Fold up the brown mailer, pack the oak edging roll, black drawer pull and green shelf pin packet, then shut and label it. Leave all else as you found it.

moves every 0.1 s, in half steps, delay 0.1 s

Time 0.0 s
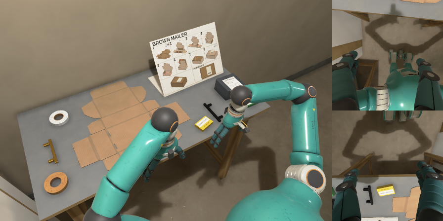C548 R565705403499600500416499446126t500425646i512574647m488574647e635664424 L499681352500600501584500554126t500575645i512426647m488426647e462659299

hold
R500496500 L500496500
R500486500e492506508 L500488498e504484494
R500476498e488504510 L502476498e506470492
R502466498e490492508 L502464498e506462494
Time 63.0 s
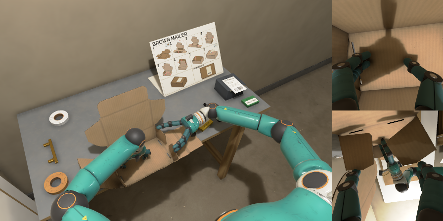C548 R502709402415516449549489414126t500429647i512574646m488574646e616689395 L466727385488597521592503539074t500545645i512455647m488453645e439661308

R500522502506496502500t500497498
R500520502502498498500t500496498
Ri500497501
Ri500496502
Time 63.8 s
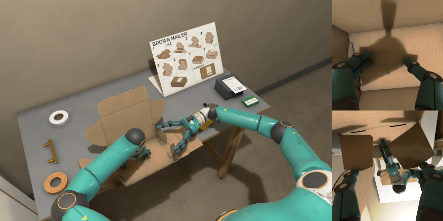C548 R502709402416516448551492414123t500429645i512572646m488568647e615689395 L466727385488597521592503539074t500545645i512455647m488453645e439661308

R494524506500500498500t500511500i500485501m500489500
R494524506500500498500t500508500i500492501m500495500
R494524506t500506500i500492501m500495500
R492524506t500496501i500496501m500498500
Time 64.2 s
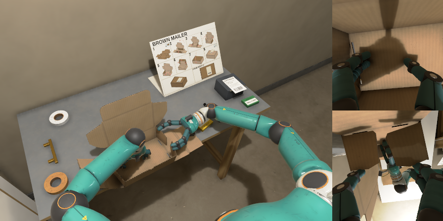C548 R502710403416516448551490414100t500442645i512561646m488558647e614690395 L466727385488597521592503539074t500545645i512455647m488453645e439661308

R492524504t500498501i500492501m500495500
R492526504t500500501i500491501m500493500
R492526504t500503500
R490526504502500496500t500503500
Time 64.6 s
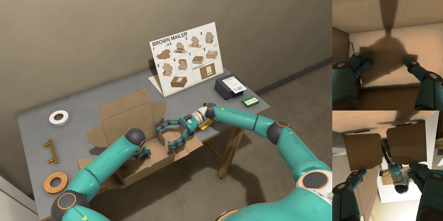C548 R500710404416515448551491414090t500445647i512552647m488551647e612690395 L466727385488597521592503539074t500545645i512455647m488452645e439661308

R490526504502500496500t500502499m500499500
R492526504502500498500t500500499i500501500m500501500
R492526504502500498500t500498499m500502500 L498528496
R492526506i500502500m500503500 L498518496
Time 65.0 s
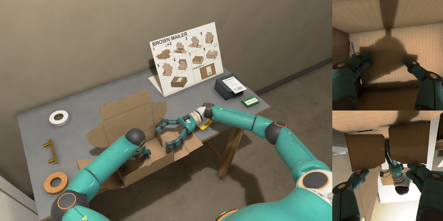C548 R498710405416516448551493414086t500449646i512552647m488551647e610690395 L466727385488597521592503539074t500545645i512455647m488453645e439661308

R494526504502500496500i500501500 L498492496494500502500
R496526502t500496500m500502500 L498464496494498502500
Ri500499501 L498442502498498504500t500501500i500499500
L498450502e502464502
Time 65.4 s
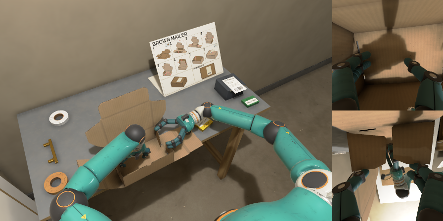C548 R498710405416516448551494414089t500448646i512556646m488553647e609690395 L466719384487597518592505540075t500546646i512455647m488454646e439657308

R500528500m500501500 L498474502
L498494502
Rt500496499
Ri500498500m500501500
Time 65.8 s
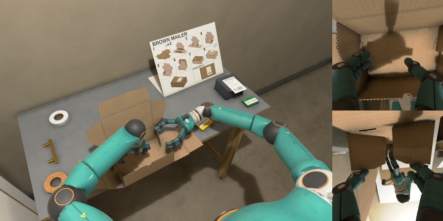C548 R498710405416516448551494414090t500448646i512556647m488554647e609690395 L466716384486597518592506540076t500547645i512454647m488454646e439654308

L498496502t500497498i500504497m500505497
Rt500497500 L494466498t500491492i500512486m500512486
L488432492t500488487i500513485m500513485
L475408481t500489490i500502498m500502498
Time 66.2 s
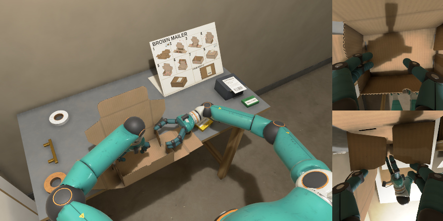C548 R498710405416516448551495414092t500446646i512556646m488554647e609690395 L465707383486597518592506540055t500538638i512466636m488466635e438650307

L461404469502498498500t500496498i500499502m500499502
L441424458510498492500t500502500i500502496m500502496
L422454446518498485500t500502498i500504493m500503493
L404484439523496479500t500499494i500503494m500502494
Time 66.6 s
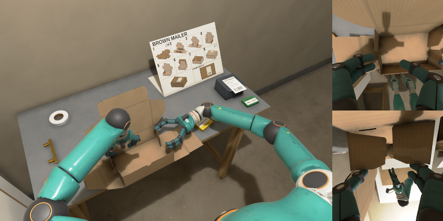C548 R498710405416516448551495414092t500446646i512556646m488554647e609690395 L453691373491596526591498541050t500535634i512468632m488468632e430643290

R500528500500500496500 L392502435529496475500t500499499i500499501m500499501
L388512433531496473500t500496499i500501501m500502501
L388518433531496473500t500499499i500499500m500500499e496496354
L392530435531496473500t500500501i500502498m500502498e508488380
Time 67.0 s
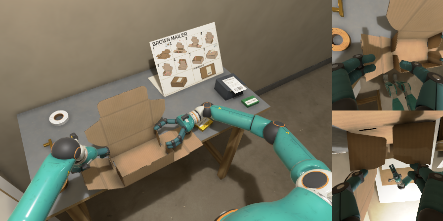C548 R497710405416516448552495415092t500446646i512556646m488554647e609690395 L430692358508588547587471540046t500532631i512468632m488469632e425644257

L394540439529496473500t500499501i500503498m500503498
L404552447523496479500t500501500i500499500m500499500
L421564456516498486500t500500498i500499500m500499500
L451576475508500494500
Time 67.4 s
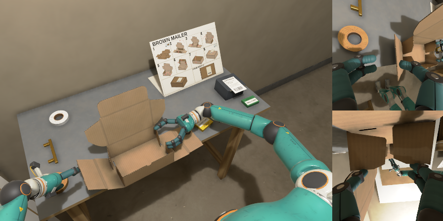C548 R497710405416516448552495415092t500446646i512556646m488554647e609690395 L410702346520576562580451535047t500533631i512469631m488469630e427645243

L480584493504500498500
L504580510
L521564523500500498500
L533530535502502494500
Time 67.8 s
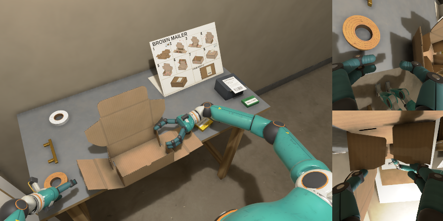C548 R497710405416516448552495415092t500446646i512556646m488554647e609690395 L409718347521574564579449533047t500533630i512469631m488469630e425651246

L541494543504502490500
L546472549504504488500
L548464549504506486500
L545462547504504488500e497498526
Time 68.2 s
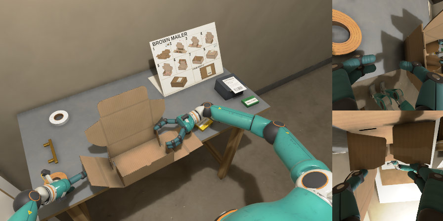C548 R497710405416516448552495415092t500446646i512556646m488554647e609690395 L420713357530570565575441529047t500533630i512469631m488469630e424654251

L545462545504502492500e499490522
L549462545502500498500
L551464540498498504500
L543472533496498506500
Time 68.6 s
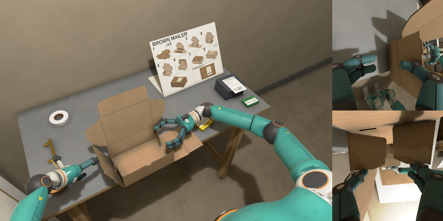C548 R497710405416516448552495415092t500446646i512556646m488554647e609690395 L430705366531569566574439529047t500533630i512469631m488469630e424651256

L531478525
L516490514500500502500
hold
hold
